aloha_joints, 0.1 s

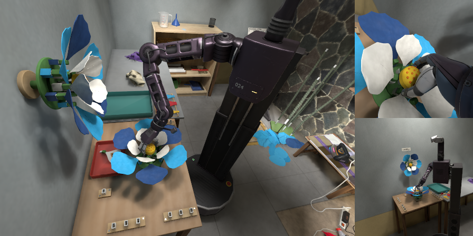R joints 73 59 -126 112 9 -54 112, 422 -259 144, 0 0 -100, 98 -21 0, 61, tips 13 3 104, 20 76 105, 5 76 106, -9 34 55, -18 33 50. Torso joints 844. Base. Camera 742 70 809, -61 -37 -70, -60 80 10
[1.266, 1.029, -2.193, 1.949, 0.149, -0.937, 1.948, 0.75, 0.013, 0.003, 0.104, 0.020, 0.076, 0.105, 0.005, 0.076, 0.106, -0.009, 0.034, 0.055, -0.018, 0.033, 0.050, 0.844, 0.000, 0.000, 0.000]

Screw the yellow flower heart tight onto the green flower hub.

[1.340, 1.104, -2.273, 1.853, 0.025, -0.457, 1.606, 0.75, 0.013, 0.002, 0.104, 0.020, 0.075, 0.105, 0.005, 0.076, 0.106, -0.009, 0.034, 0.056, -0.018, 0.033, 0.050, 0.844, 0.000, 0.000, 0.000]
